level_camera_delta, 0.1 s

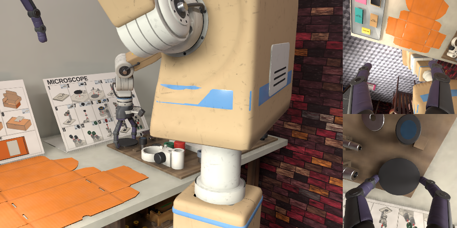R -177 426 1275, 0 100 0, -48 0 -87, 90, tips 0 -55 146, 0 51 146. L -317 13 690, 0 100 0, 47 0 88, 126, tips 0 75 146, 0 -74 147. Base. Camera 452, 0 24 97, 100 -1 0

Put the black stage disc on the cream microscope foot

R500480500500500500484t500511501i500483500 L500500500500500500500 B500500500
